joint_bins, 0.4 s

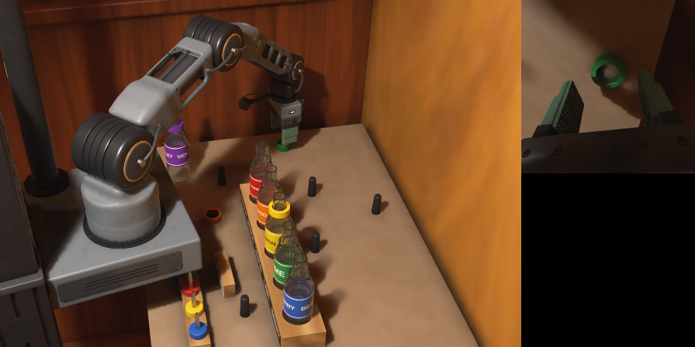R joints -35 70 61 0 49 36, 538 337 52, 0 0 -100, 1 100 0, 64. Torso joints 554. Base. Camera -97 -1098 1178, 29 72 -63, 93 -37 0

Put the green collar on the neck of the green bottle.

128 131 126 128 127 128 173 128 128 128 128
